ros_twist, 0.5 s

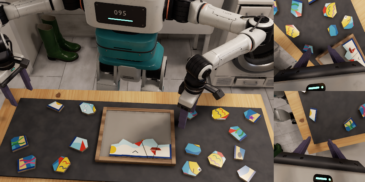R 461 -330 84, 0 0 -100, 97 -25 0, 77. L 436 310 72, 1 0 -100, 94 -35 1, 75. Base. Camera 1047 241 916, -63 -12 -76, -19 98 0

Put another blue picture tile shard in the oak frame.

right_twist: {linear: {x: 0.000, y: 0.000, z: 0.000}, angular: {x: 0.00, y: 0.00, z: 0.00}}
right_gripper: {position: 0.077}
left_twist: {linear: {x: -0.134, y: 0.196, z: -0.019}, angular: {x: -0.01, y: 0.00, z: -0.50}}
left_gripper: {position: 0.075}
cmd_vel: {linear: {x: 0.000, y: 0.000}, angular: {z: 0.000}}
